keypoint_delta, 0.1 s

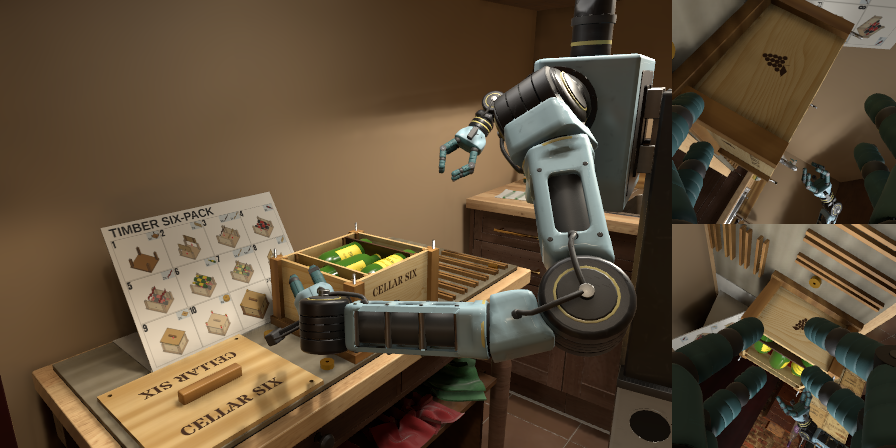R 303 236 1339, -61 74 -27, 77 48 -42, 24, tips 19 -20 131, 19 20 131, -19 20 131, -19 -20 131. L -42 367 789, -8 31 95, -41 -87 25, 100, tips 19 58 131, 19 -58 131, -19 -58 131, -19 58 131. Base. Camera 533, -1 27 96, 100 3 0

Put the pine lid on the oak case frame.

R500500500497498502504502498t500500500i500501500m500500500r500499500 L500500500498496501502504499t500500500i500500500m500500500r500500500 B502503448
